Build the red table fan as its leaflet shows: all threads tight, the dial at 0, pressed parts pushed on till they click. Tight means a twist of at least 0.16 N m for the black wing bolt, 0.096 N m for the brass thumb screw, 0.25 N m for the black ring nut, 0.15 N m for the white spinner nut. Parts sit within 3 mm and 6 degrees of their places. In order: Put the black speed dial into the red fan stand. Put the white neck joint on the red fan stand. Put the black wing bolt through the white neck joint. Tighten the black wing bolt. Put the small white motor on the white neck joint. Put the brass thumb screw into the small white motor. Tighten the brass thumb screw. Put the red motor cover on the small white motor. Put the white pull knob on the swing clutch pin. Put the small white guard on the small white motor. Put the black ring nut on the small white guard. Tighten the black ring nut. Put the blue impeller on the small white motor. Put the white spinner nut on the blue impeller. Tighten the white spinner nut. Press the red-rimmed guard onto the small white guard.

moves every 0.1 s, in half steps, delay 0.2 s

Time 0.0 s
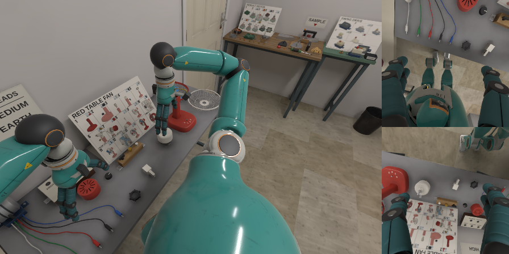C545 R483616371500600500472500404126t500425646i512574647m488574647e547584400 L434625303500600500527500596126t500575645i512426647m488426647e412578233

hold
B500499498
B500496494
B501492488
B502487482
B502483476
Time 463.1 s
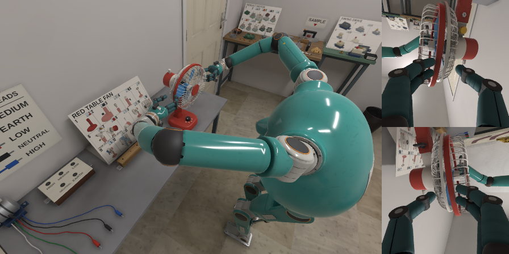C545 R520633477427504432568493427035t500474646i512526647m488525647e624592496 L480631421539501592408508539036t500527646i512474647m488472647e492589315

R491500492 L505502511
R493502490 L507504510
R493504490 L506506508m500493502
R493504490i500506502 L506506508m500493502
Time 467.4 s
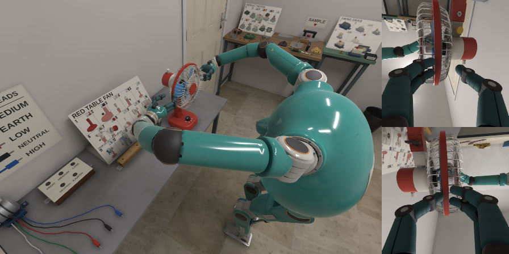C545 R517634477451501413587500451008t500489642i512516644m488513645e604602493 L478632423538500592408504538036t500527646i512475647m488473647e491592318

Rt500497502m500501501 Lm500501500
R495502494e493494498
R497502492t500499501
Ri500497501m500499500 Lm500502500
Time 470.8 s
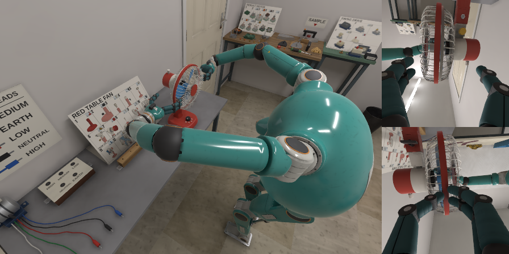C545 R518634477453501412588500453005t500490644i512512646m488512646e602602492 L478632420547502588412503547112t500566646i512437647m488437646e491591319

L502500499500504500500
L500500497501504502500
L500502497498504501500
Ri500497499 L502500499498504501500e499506498
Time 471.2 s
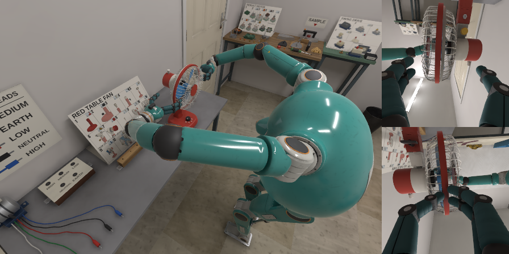C545 R518634477453501412588500453005t500490644i512512646m488512646e602602492 L478632419550502587413502549112t500566646i512437647m488437646e491592321

L500500500500504500500e499510498
L499500498500504500500e498508501
L502500499498504501500
L502500499498504501500
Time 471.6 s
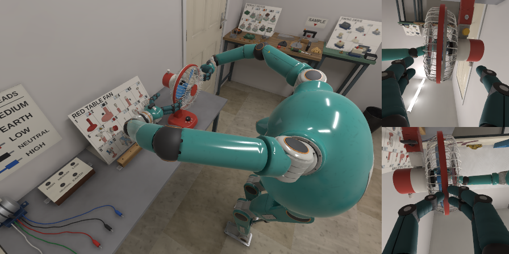C545 R517634477453501412588500453005t500490644i512512646m488512646e602602492 L478632419552503585415502552112t500566646i512437647m488437646e491593321

L502500499500504500500
hold
hold
hold
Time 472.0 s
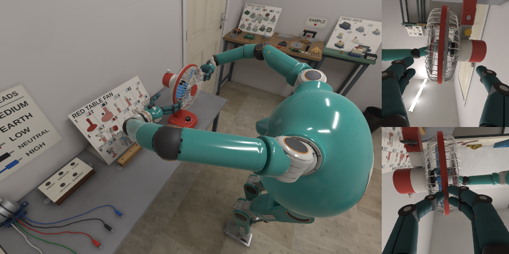C545 R517634477453501412588500453005t500490644i512512646m488512646e602602492 L479632419554504584416502554112t500566646i512437647m488437646e491593321

Rm500498500 L509500513
L519500529
L523500535
L522502533
Rm500497499 L524502532
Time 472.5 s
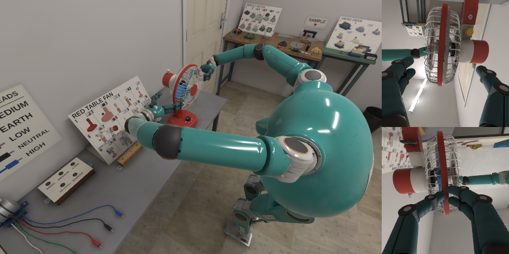C545 R518634477453501412588500453005t500490644i512512646m488512646e602602492 L482632423554504584416502554112t500566646i512437647m488437646e491593324

L522502533
L522502533
L523504531e504496522
L513502518
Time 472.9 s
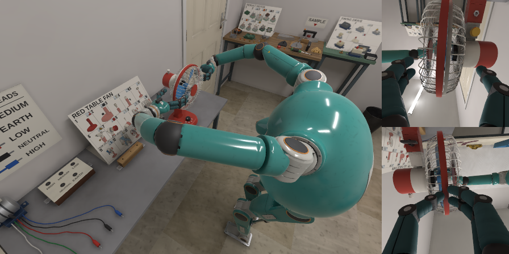C545 R517634477453501412588500453005t500490644i512512646m488512646e602602492 L488632431554504584416502554112t500566646i512437647m488437646e491594327

hold
Ri500497499 L497502500500500500500
Lt500495500i500504500m500505500
Lt500487500i500512500m500512500
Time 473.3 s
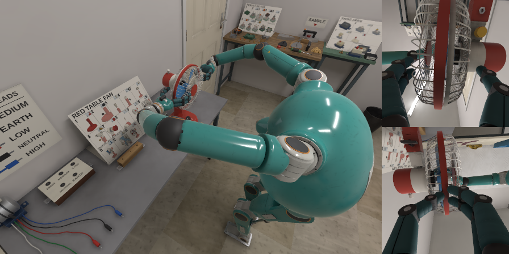C545 R518634477453501412588500453005t500490644i512511646m488512646e602602492 L489632434554504584416502554112t500566646i512437647m488437646e491593330

Li500512500m500512500
Lt500491500i500512500m500512500
Li500512500m500505500
Lt500496500i500512500m500499500
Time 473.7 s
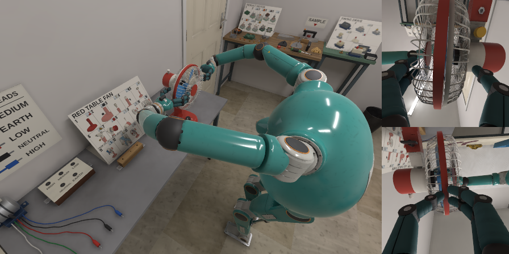C545 R518634477453501412588500453005t500490644i512511646m488512646e602602492 L489632434554504584416502554090t500554646i512447647m488447646e491593330

Lt500495499i500499500
Lt500492499
Lt500491500m500498500
Lt500501500i500505500m500504500
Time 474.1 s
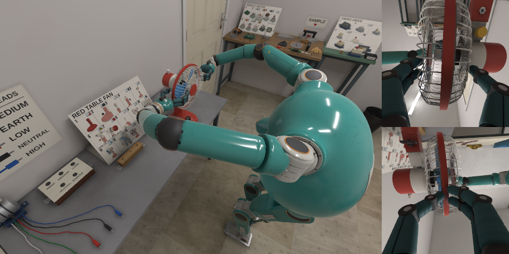C545 R518634477453501412588500453005t500490644i512511646m488512646e602602492 L489632434554504584416502554082t500548645i512451647m488448646e491593330

L500500500t500492500i500515499m500512500
Lt500480498i500525498m500521499
Lt500470495i500529497m500525498
Lt500469494i500526497
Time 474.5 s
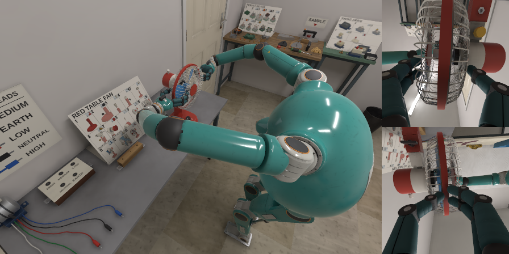C545 R518634477453501412588500453005t500490644i512511646m488512646e602602492 L489632434554504584416502554078t500547645i512453646m488452646e491593330

Lt500466493i500529496m500525497
hold
Lt500467493
hold
hold
hold
Rm500498500
hold
hold
hold
hold
hold
hold
hold
hold
hold
hold
hold
Rm500497499
hold
hold
Rm500498499
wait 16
L498502501
L497502502
hold
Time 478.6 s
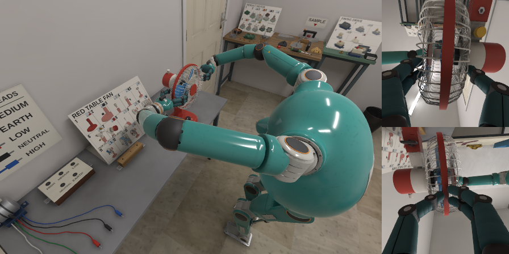C545 R518634477453501412588500453005t500490644i512511646m488512646e602602492 L489632434555504584416502554074t500545645i512454646m488454646e491593330

L497500502
hold
L495502504
hold
L495502504
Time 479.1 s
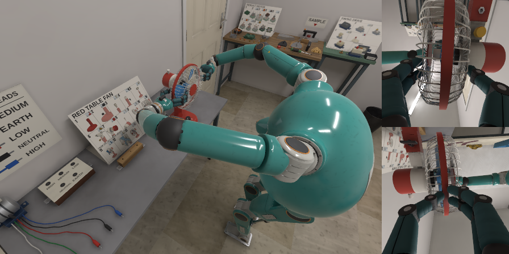C545 R518634477453501412588500453005t500490644i512511646m488512646e602602492 L489632434555504584416502555074t500545645i512454646m488454646e492594330

hold
L495502504
L495502504
hold
